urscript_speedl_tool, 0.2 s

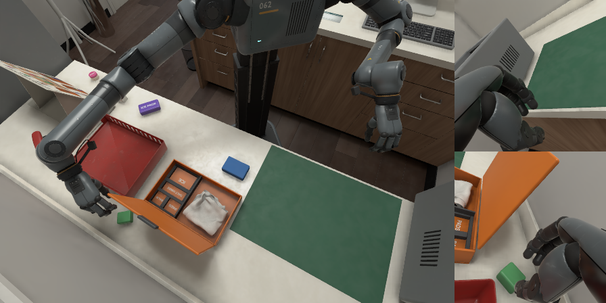R -428 692 174, 16 98 -11, 49 -17 -86, 33, tips 17 22 123, 26 72 125, 6 72 124, -13 40 67. L 458 671 358, 2 98 -18, -12 18 98, 27, tips 17 -25 123, 25 -68 124, 6 -69 125, -15 -69 121. Base. Camera 800, -5 89 45, 100 5 0

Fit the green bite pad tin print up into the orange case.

speedl(in_tool([0.000, 0.000, 0.000, 0.00, 0.00, 0.00]), a=5) # right
rq_move(165) # right
set_thumb([0.000, 0.000, 0.000]) # right
set_index([0.000, 0.000, 0.000]) # right
set_middle([0.000, 0.000, 0.000]) # right
set_ring([0.000, 0.000, 0.000]) # right
speedl(in_tool([0.000, 0.000, 0.000, 0.00, 0.00, 0.00]), a=5) # left
rq_move(182) # left
set_thumb([0.000, 0.000, 0.000]) # left
set_index([0.000, 0.000, 0.000]) # left
set_middle([0.000, 0.000, 0.000]) # left
set_ring([0.000, 0.000, 0.000]) # left
set_base([0.000, 0.000, 0.00])
